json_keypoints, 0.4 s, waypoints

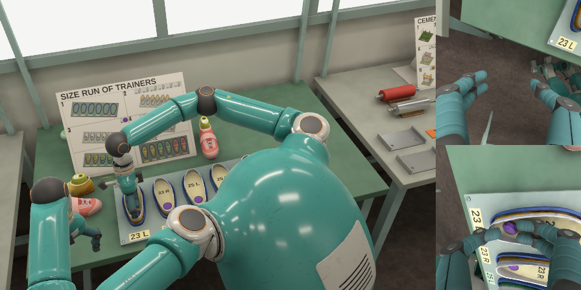R 398 197 33, -23 12 -96, 84 -47 -26, 22, tips 0 -19 129, 12 20 130, -12 20 131. L 304 418 147, 1 0 -100, -24 -97 0, 72, tips 0 45 146, 12 -44 147, -12 -44 146. Base. Camera -346 556 1015, 53 -51 -67, -71 -70 -2
{"right": {"points": [426.0, 182.2, 148.6, 380.6, 206.8, 38.3, 415.8, 187.0, 27.3], "thumb": [0.0, -19.4, 129.3], "index": [11.5, 19.5, 130.3], "middle": [-11.5, 19.6, 130.9]}, "left": {"points": [302.2, 418.2, 267.4, 292.6, 373.9, 147.2, 314.7, 463.0, 147.6], "thumb": [0.0, 45.1, 145.6], "index": [11.5, -44.0, 146.9], "middle": [-11.5, -43.6, 146.5]}, "base": [0.0, 0.0, 0.000]}

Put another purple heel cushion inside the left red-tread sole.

{"right": {"points": [430.0, 92.8, 265.5, 387.5, 124.5, 154.3, 430.3, 91.7, 142.3], "thumb": [0.0, -26.8, 129.3], "index": [11.5, 26.2, 130.3], "middle": [-11.5, 26.5, 131.0]}, "left": {"points": [302.2, 418.5, 267.6, 292.5, 373.7, 147.4, 314.7, 463.7, 147.8], "thumb": [0.0, 45.4, 145.6], "index": [11.5, -45.0, 146.8], "middle": [-11.5, -43.9, 146.5]}, "base": [-0.1, -0.1, 0.000]}
